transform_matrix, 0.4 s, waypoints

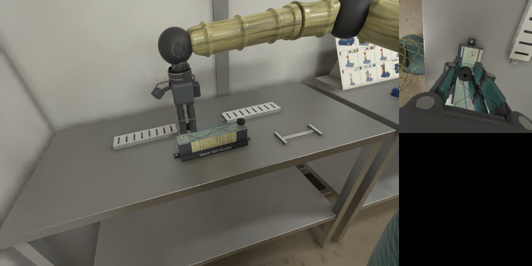R 624 280 125, 0 0 -100, 99 -13 0, 25. Base. Camera 96 359 457, 80 -17 -57, -27 -96 -10
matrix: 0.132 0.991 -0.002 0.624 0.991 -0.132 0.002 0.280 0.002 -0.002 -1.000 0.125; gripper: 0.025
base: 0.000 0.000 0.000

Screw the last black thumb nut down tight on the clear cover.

matrix: 0.131 0.991 -0.001 0.630 0.991 -0.131 0.000 0.278 0.000 -0.001 -1.000 0.124; gripper: 0.000
base: 0.000 0.000 0.001
